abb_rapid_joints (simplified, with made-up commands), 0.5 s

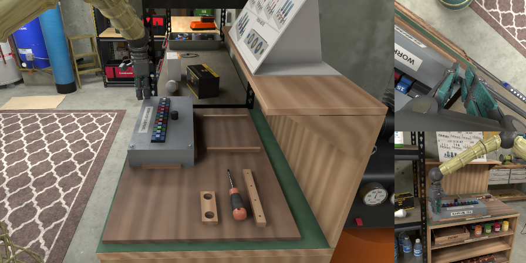R joints 121 -8 48 78 -44 -60 66, 755 233 98, 0 -1 -100, 9 100 -1, 16. Torso joints 645. Camera 471 -844 558, 38 77 -50, 90 -44 1
MoveAbsJ [120.6,-7.9,48.0,78.1,-43.9,-59.7,65.8], v10, fine, tool0;
g_MoveTo 15.9;
Set_torso [644.5];

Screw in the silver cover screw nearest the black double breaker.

MoveAbsJ [114.4,-1.8,57.3,78.6,-56.5,-66.0,7.9], v80, fine, tool0;
